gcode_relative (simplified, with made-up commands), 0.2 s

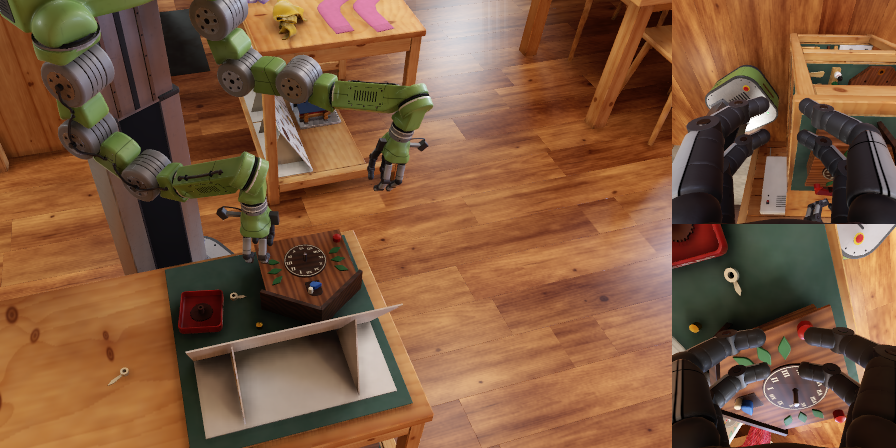R 484 -58 110, 4 3 -100, -60 80 0, 32, tips 18 -23 130, 18 25 131, -18 21 130, -18 -21 131. L 550 311 143, -14 -21 -97, 85 -52 -1, 27, tips 18 21 147, 18 -22 146, -18 -22 146, -18 22 146. Base. Camera 1288 -717 1277, -45 53 -72, 74 68 3

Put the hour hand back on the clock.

T1 G91 G1 X1.4 Y-27.6 Z-0.7 A-0.4 B0.0 C7.7 S27.9
T2 G91 G1 X0.0 Y0.0 Z0.0 A0.0 B0.0 C0.0 S27.1
